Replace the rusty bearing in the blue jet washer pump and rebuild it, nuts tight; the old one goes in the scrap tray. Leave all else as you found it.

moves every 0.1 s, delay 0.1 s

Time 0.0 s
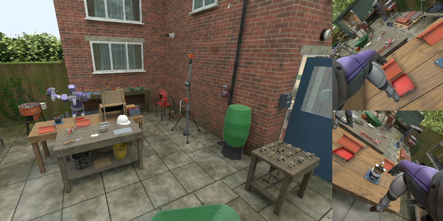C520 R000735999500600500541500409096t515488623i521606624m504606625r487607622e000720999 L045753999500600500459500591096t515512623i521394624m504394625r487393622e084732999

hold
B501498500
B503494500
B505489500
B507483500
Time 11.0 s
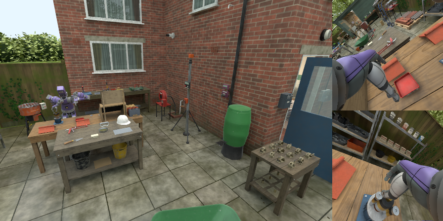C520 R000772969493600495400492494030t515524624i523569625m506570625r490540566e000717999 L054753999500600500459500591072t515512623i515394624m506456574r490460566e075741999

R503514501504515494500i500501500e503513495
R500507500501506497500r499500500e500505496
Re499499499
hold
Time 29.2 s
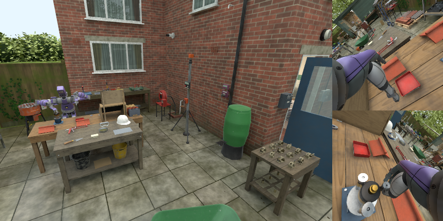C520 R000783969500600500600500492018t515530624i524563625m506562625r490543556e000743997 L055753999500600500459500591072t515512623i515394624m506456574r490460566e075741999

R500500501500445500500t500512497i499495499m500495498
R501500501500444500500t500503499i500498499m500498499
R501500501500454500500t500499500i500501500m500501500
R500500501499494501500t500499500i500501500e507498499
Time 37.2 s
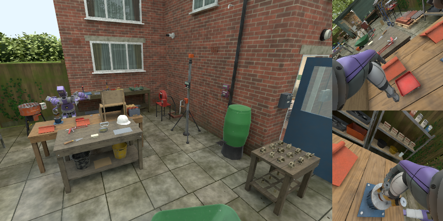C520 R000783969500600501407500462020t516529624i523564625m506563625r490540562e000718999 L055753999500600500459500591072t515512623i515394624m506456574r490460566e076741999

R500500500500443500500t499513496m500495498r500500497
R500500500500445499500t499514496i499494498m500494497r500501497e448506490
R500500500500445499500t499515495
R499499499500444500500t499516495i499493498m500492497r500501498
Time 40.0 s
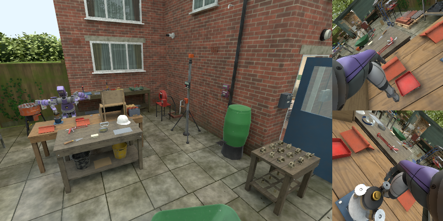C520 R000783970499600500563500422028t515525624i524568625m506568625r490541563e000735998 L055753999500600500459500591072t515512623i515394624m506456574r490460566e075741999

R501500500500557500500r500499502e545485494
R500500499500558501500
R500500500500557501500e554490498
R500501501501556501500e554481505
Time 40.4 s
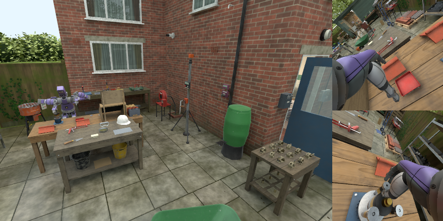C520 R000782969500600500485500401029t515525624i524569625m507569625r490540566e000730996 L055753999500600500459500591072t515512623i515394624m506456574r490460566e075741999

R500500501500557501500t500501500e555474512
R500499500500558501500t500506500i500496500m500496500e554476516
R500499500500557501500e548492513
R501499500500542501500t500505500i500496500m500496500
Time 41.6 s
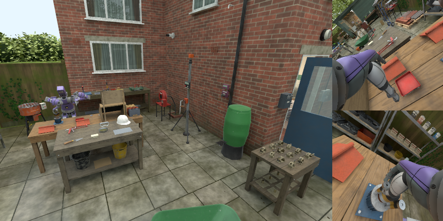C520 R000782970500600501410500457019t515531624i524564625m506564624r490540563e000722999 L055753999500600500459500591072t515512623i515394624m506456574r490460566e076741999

R499500499500451500500t500515495i499493498r500500497
R499500500500452500500t501517495m500493498r500501497e459492498
R499500499500451500500
R499500499500450500500t501517495r500501498e453501499
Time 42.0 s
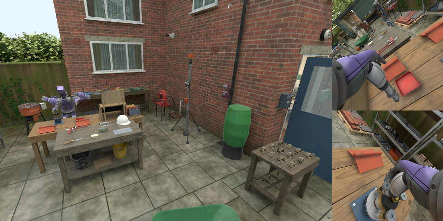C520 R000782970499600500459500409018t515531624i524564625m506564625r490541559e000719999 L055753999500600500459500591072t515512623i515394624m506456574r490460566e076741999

R500500499500450499500t501516495m500494498r500501498
R500500499501451499500t500508498i500497499m500497499r500500499
R500500499500452500500t500499500i500501500m500500499r500499501e458514502
R500500499500478500500t500499500m500501500
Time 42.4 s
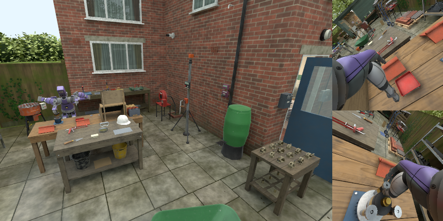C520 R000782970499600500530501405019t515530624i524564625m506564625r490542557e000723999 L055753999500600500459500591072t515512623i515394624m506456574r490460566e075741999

R500500500500519499500t500501500i500501501r500499504
R501500500500547499500t500508499i499497500m500498500r500500507e540485499
R501500499500555500500t501514496i499494498m500494498r500500504
R500500499500557500500t503519494i499491497m500491497r500501499
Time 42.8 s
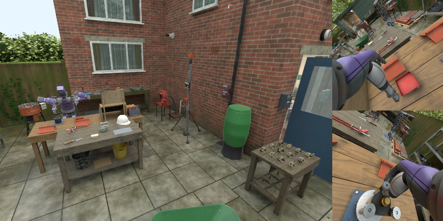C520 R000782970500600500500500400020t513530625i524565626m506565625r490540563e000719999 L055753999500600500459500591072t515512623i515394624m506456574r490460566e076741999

R500500499500557501500m500492497e553499502
R500500500499528501500
R500500500499484501500r500500497
R499499499500454500500m499492497e459501498
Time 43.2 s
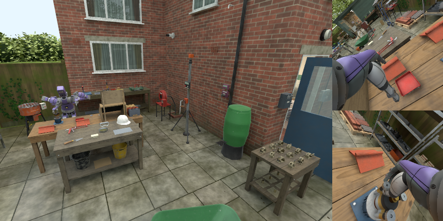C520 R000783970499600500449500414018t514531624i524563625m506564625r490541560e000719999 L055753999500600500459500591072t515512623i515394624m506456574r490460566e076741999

R499499499500445499500r500501497
R500500499500443499500e447510501
R501500499500444500500
R500499500500446500500r500501499
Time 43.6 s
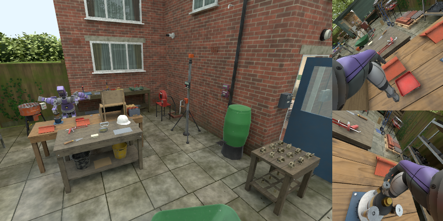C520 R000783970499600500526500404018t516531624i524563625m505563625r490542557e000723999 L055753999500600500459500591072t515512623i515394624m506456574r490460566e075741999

R500499500500450499500e468516503
R501500499500452499500
R501499500500454499500
R501499500500456500500e497528493
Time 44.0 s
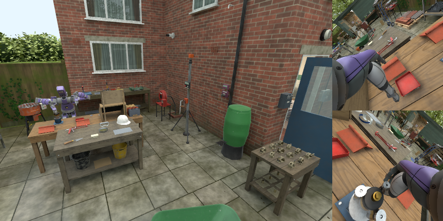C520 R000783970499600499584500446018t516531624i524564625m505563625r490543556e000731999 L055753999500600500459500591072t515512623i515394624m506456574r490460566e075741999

R501500500500454500500e506537489
R501500500500451500500e518539487 Le500500500
R501501500501447500500
R501501500501445500500
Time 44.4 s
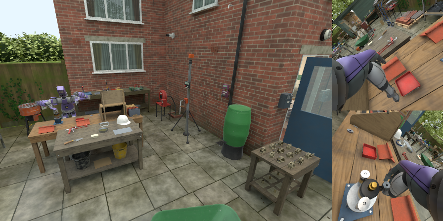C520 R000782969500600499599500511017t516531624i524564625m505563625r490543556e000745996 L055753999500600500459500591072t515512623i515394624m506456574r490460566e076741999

R501497501500455500500t500517495
R501491502500477500500
R500489502500493501500
R500493501
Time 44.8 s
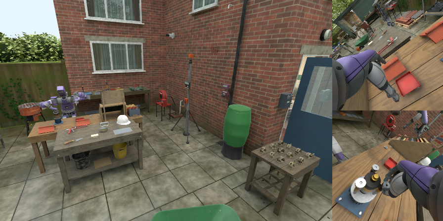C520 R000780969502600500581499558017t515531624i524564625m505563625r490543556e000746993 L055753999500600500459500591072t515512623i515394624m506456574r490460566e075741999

hold
hold
hold
R496496494500505500500
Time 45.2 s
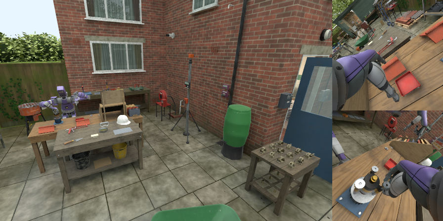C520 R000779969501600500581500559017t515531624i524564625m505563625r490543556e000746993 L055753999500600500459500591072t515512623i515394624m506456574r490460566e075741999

R491495487500512500500
R481504481500523500500e472498505
R473517481500532501500e459503508
R468529490500535500500e447509514
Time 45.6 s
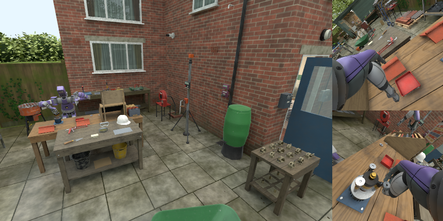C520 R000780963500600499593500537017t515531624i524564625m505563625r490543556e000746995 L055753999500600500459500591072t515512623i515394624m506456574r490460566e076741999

R468538501500535500500e443512520
R468541508500534500500e449512522
R468542509501534500500e456510523
R469542508501534499500e461508524
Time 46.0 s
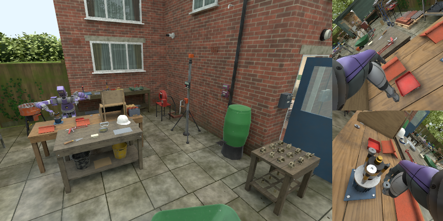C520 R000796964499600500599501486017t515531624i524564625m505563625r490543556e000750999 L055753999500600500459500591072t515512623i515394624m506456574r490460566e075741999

R469541508500535499500
R469540508500534500500
R469541508500534500500
R470540507500534500500
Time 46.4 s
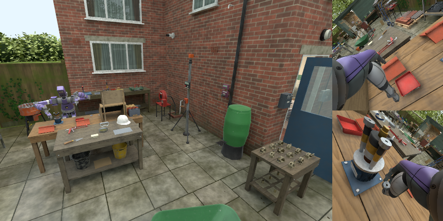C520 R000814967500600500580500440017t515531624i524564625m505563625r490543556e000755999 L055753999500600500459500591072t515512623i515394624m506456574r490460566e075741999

R472537506500531500500t499517495
R479530505500524500500
R486522503500515500500
R493518501500508500500
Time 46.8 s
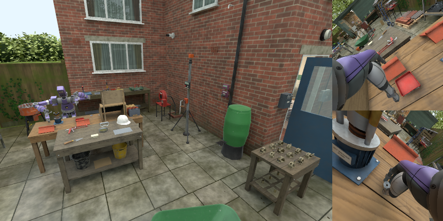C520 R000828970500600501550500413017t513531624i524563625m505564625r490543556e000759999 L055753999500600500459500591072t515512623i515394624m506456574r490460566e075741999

R497514500
R500507500500501500500t502516495i498492498m501492497
hold
hold
